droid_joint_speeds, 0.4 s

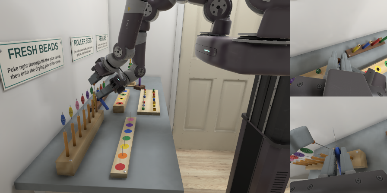R joints 12 64 43 71 -44 -61 -140, 551 -152 128, 75 46 -46, 16 -82 -55, 15. L joints -33 65 8 87 3 -32 1, 569 -136 205, 67 -40 -63, -49 -87 3, 11. Torso joints 909. Base. Camera 323 651 421, 2 -94 -34, -100 -3 3

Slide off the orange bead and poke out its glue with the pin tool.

[0.00, 0.00, 0.00, 0.00, 0.00, 0.00, 0.00, 1.00, 0.01, -0.15, -0.01, 0.09, 0.00, 0.06, 0.00, 1.00, 0.000, 0.000, 0.000, 0.000]
